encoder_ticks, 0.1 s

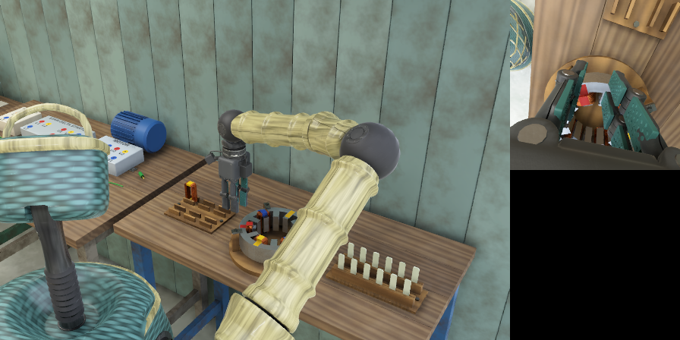R joints 126 28 55 95 -57 -75 -16, 760 -84 138, -5 1 -100, 93 -37 -4, 31. Torso joints 500. Camera -533 -434 1007, 85 19 -50, 21 -98 -1
3479,2366,2678,3134,1401,1196,1869,31,500

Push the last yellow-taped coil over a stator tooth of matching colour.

3451,2308,2692,3060,1406,1197,1862,31,500
